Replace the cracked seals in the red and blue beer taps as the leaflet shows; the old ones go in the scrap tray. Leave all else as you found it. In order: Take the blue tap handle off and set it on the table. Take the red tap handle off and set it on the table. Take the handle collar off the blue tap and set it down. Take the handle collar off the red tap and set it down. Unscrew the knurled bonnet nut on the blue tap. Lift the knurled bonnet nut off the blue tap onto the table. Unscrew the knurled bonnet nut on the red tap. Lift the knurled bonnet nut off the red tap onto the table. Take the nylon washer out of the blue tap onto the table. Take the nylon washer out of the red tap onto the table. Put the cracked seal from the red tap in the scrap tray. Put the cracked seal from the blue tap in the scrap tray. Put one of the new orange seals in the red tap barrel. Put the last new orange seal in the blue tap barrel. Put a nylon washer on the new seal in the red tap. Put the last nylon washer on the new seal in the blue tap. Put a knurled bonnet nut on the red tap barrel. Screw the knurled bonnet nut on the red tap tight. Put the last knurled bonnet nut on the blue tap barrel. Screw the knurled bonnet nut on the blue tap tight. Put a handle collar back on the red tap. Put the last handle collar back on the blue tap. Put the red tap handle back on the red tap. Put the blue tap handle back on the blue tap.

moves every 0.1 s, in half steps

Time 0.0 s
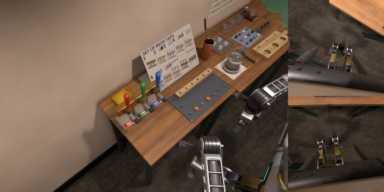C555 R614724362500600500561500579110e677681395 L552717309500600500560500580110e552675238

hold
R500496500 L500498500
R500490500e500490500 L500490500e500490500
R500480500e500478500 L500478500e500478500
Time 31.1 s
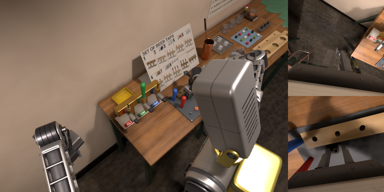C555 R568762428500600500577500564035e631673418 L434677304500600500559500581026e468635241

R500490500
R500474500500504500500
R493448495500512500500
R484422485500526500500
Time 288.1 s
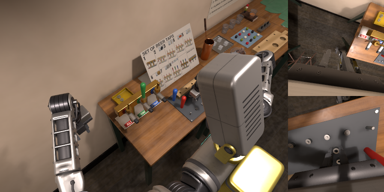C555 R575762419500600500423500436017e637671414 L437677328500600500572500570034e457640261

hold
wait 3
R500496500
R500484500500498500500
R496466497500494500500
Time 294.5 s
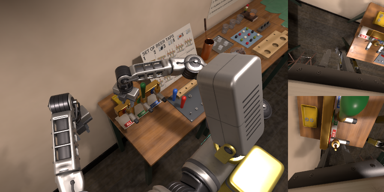C555 R476704380500600500591500458036e547654392 L437677328500600500572500570034e457640261

R556456506500484500500e547468543
R581474514500478500500
R598488519500474500500
R605502524498472500500
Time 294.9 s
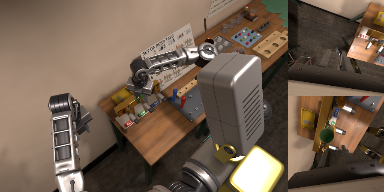C555 R495699383499600500597501474036e561649404 L437677328500600500572500570034e457640261

R604512530498472498500
R601520536500472498500
R598526541500472498500
R596530545498472498500
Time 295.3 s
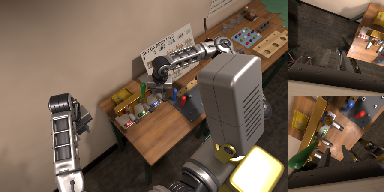C555 R516704391500600500600500494036e581651415 L437677328500600500572500570034e457640261

R593534547498472498500
R589540550500472500500
R587544551500474500500e599528515
R582548553500474498500e594522506
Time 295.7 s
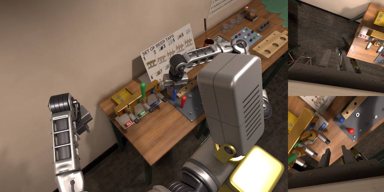C555 R535712401499600500599501515036e603658421 L437677328500600500572500570034e457640261

R578550554500472498500
R574554555500472498500
R572560555500472500500
R568564554500472500500
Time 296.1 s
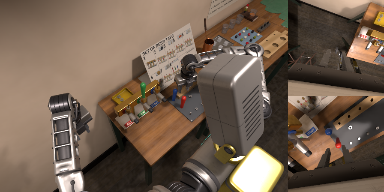C555 R551725413500600499594501535036e621664419 L437677328500600500572500570034e457641261

R564568554500472500500
R558574553502472498500
R552580550502474498500
R544586542500474500500
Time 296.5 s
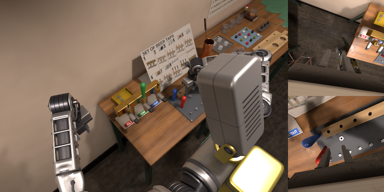C555 R562739423500600500586500551036e633670416 L437677328500600500572500570034e457641261

R535586534500474500500e515512494
R521572522500480500500
R508552510500486500500
R504528503
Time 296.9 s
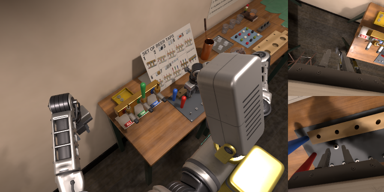C555 R568755428501600499577500564036e634673416 L437677328500600500572500570034e457640261

R500508500502498500500
hold
hold
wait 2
R500508500
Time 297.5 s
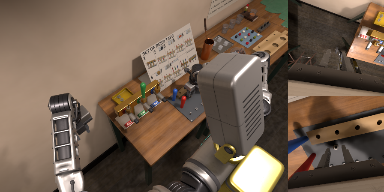C555 R568756428500600500577500564036e633674416 L437677328500600500572500570034e457640261

R500516498
R500524498
R500524500
R500520500
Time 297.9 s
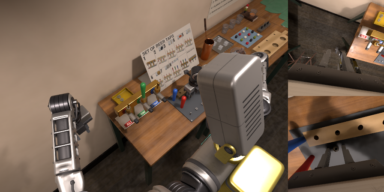C555 R568760428500600500577500564036e632675416 L437677328500600500572500570034e457640261

R500514500
R500508500
hold
hold
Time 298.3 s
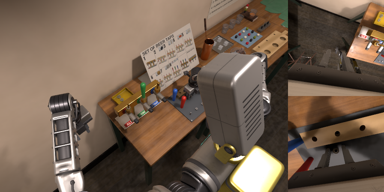C555 R568762428500600500577500564036e632676416 L437677328500600500572500570034e457640261

R500500500500500500464
hold
hold
hold
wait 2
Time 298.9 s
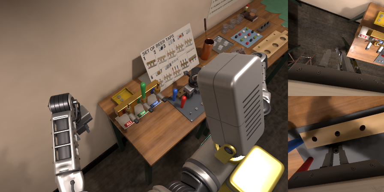C555 R568762428500600500577500564017e632676416 L437677328500600500572500570034e457640261

R500496500
R498484500
R496466499
R484442497
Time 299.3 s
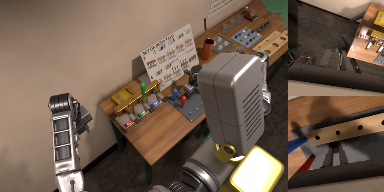C555 R567757427500600500577500564017e632675416 L437677328500600500572500570034e457640261

R469420493
R455410488
R449410487
R446410485
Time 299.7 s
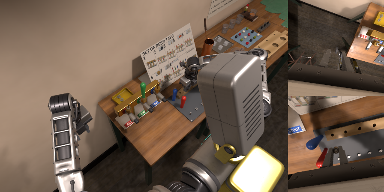C555 R557738425500600500577500564017e629670418 L437677328500600500572500570034e457640261

R446410483e453468512
R446410483e454460510
R445412480
R441414480
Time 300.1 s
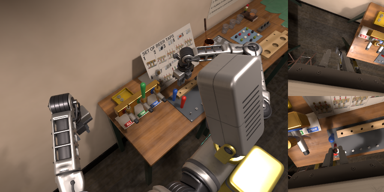C555 R545718421500600500577500564017e619663420 L437677328500600500572500570034e457640261

R437418479
R433424478
R427430475
R417440476
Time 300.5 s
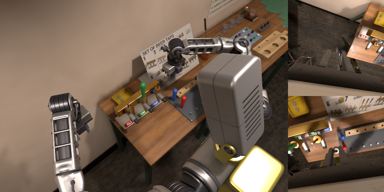C555 R532704417500600500577500564017e604656420 L437677328500600500572500570034e457640261

R411456475
R421484478
R438508485
R465524494
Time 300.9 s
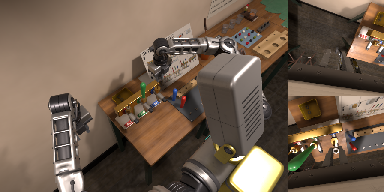C555 R516699412501600500577499564017e587653417 L437677328500600500572500570034e457640261

R486530498
R498522500
hold
R500500500
hold
R500500500
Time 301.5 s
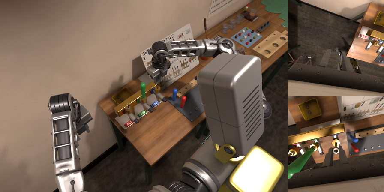C555 R514703412500600500577500564017e585655417 L437677328500600500572500570034e457640261

R500506500
R500514500
R500522500e500504502
R500528500e500506502
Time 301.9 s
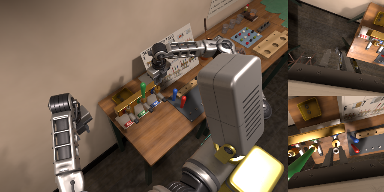C555 R514706412500600500577500564017e585656418 L437677328500600500572500570034e457640261

R500538500e502512502
R500546500
R500538500
R500524500
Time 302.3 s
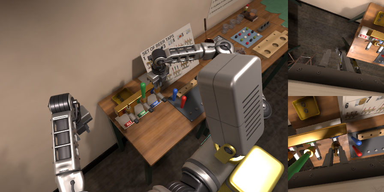C555 R514714412500600500577500564017e585659418 L437677328500600500572500570034e457640261

R500512500
hold
hold
R500500500500500500528
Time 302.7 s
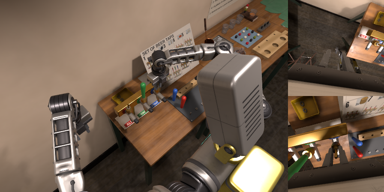C555 R514716412500600500577500564017e585659418 L437677328500600500572500570034e457640261

hold
hold
hold
R500498500
R500490500
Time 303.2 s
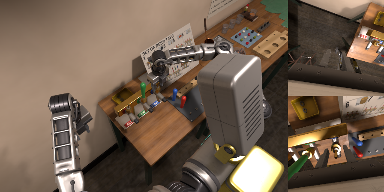C555 R514716412500600500577500564045e585659418 L437677328500600500572500570034e457640261

R502478500
R509470493
R522470488
R545480483
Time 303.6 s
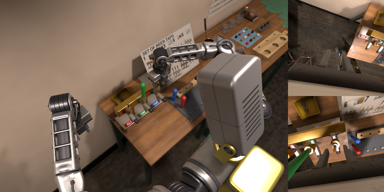C555 R516710411500600500577500564045e588657419 L437677328500600500572500570034e457640261

R564492485
R579514489
R588534497
R589548501
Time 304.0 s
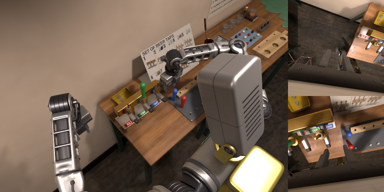C555 R532713408500600500577500564045e603659421 L437677328500600500572500570034e457640261

R587554503
R581560504
R570562504e566524491
R546554502e542516493
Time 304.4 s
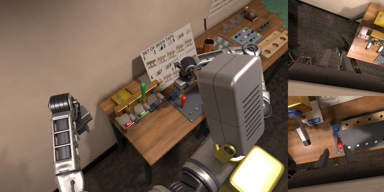C555 R549725409500600500577500564045e620665420 L437677328500600500572500570034e457640261

R522540500
R508522499
hold
R500500500
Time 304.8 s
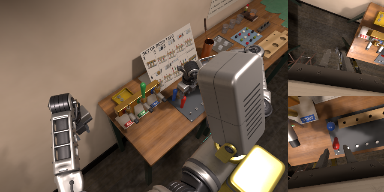C555 R552731409500600500577500564045e623667419 L437677328500600500572500570034e457640260

hold
R500502500e500512500 Le502510502
R500516500e500516500
R500530500
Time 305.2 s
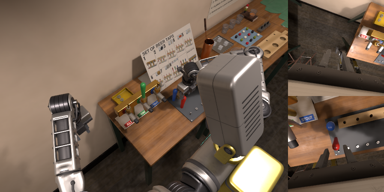C555 R552733409500600500577500564045e623669419 L437677328500600500572500570034e457641261

R500544500
R500556500
R500554500
R500546500
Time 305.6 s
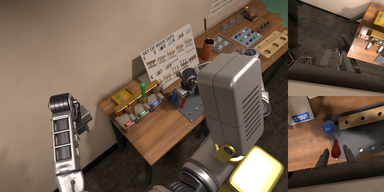C555 R552744409500600500577500564045e622672420 L437677328500600500572500570034e457641261

R500532498
R500520500
hold
R500502500
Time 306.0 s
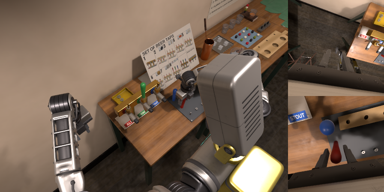C555 R552748409500600500577500564045e621674420 L437677328500600500572500570034e457641261

R500500500
hold
R500500500500500500460
R500500500500500500460
R500500500500500500469
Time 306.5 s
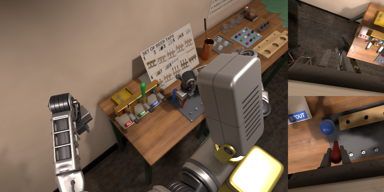C555 R552748409500600500577500564026e621674420 L437677328500600500572500570034e457641261

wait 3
R500498500
R500484500
R500464500
R496444497
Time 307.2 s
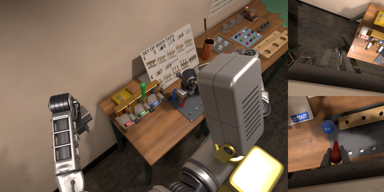C555 R552744409500600500577500564026e622673420 L437677328500600500572500570034e457641261

R490430490
R472422477e471468505
R453420466e448466509
R440424459e434466509
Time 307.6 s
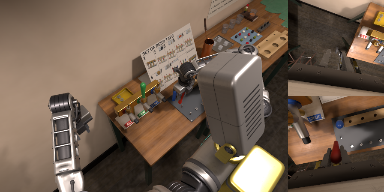C555 R547728405500600500577500564026e617667421 L437677328500600500572500570034e457640261

R432428458e422466505
R428430459e415462498
R426432459
R426434461
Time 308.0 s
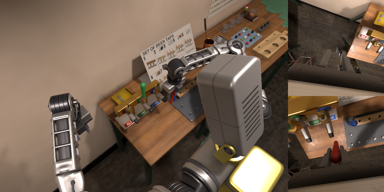C555 R531713396500600500577500564026e599659420 L437677328500600500572500570034e457641261

R423434464
R419438466
R416440467
R414442471
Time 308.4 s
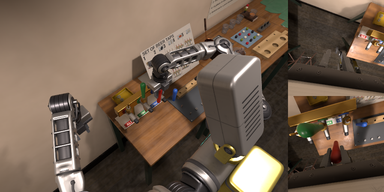C555 R514699388501600500577500564026e580652415 L437677328500600500572500570034e457641261

R413444473
R411448476
R406452478
R402458479
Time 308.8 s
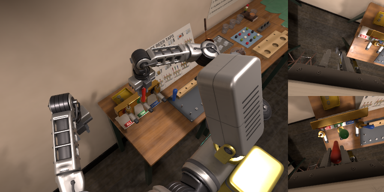C555 R492686382501600500577500564026e562647403 L437677328500600500572500570034e457641261

R403468483
R417488488
R438510493
R464528500
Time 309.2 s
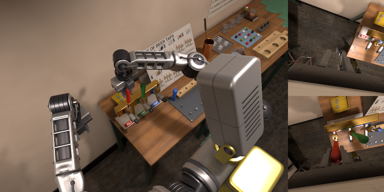C555 R476685380500600500577500564026e547646387 L437677328500600500572500570034e457641261

R485534504
R497524504
hold
hold
hold
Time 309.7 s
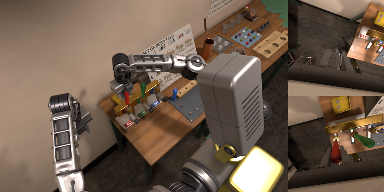C555 R475689380500600500577500564026e546649387 L437677328500600500572500570034e457641261

R500502498
R500504498
R500508498
R500512500
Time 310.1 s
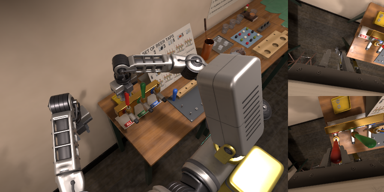C555 R475690380500600500577500564026e546649387 L437677328500600500572500570034e457641261

R500520500
R500524500
R500530500
R500540500498500500500
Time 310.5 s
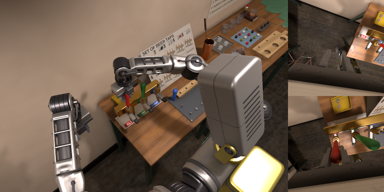C555 R475694380500600501577500564026e546651389 L437677327500600500572500570034e457641261

R500540502
R500532500
R500528500
R500528500
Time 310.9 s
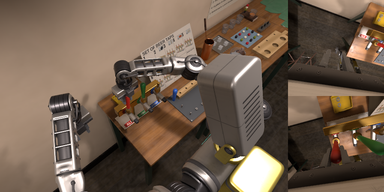C555 R475699380499600500577501564026e546653390 L437677327500600500572500570034e457641261

R498528500
R498530500
R498532500
hold
R500526500
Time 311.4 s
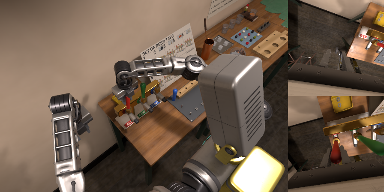C555 R475699380499600500577501564026e546653390 L437677327500600500572500570034e457641261

R500518500
R500510500
R500504500
hold
hold
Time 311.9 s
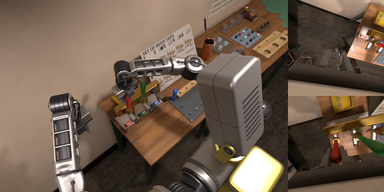C555 R475699380499600500577501564026e546653390 L437677328500600500572500570034e457641261

R500504500500500498520
hold
hold
hold
